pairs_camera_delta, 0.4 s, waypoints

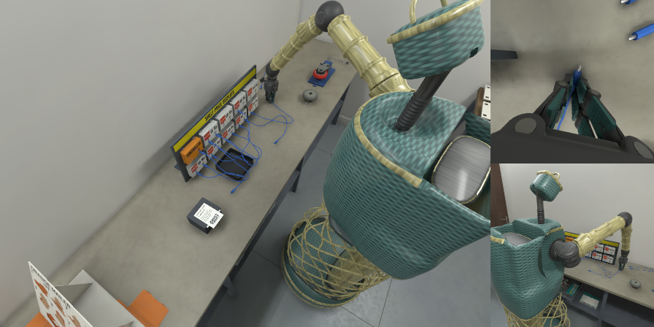R 167 -435 1669, 1 56 83, 80 -50 32, 11. Base. Camera 1912, -4 -59 -81

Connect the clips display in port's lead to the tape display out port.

position x=+1 y=-7 z=-8 rotation rx=+0.1 ry=+0.1 rz=+0.0 grip=-11 | base forward=+0 left=+0 turn_left=+0.0
